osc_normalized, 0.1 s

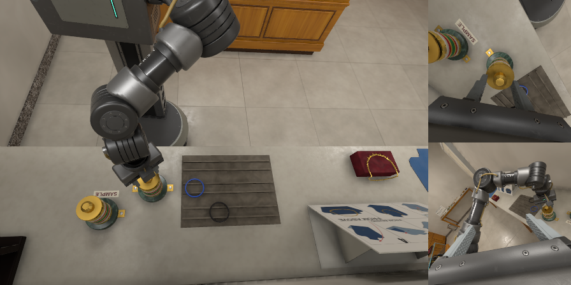R 330 65 514, 22 88 -42, 83 -39 -40, 110. L 596 229 134, 0 0 -100, -70 72 0, 52. Base. Camera 790 378 765, -45 6 -89, -5 99 9

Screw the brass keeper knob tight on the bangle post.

[0.000, 0.000, 0.000, 0.000, 0.000, 0.000, -1.00, -0.038, -0.001, 0.064, -0.005, -0.032, 0.042, 0.05, 0.000, 0.000, 0.000]
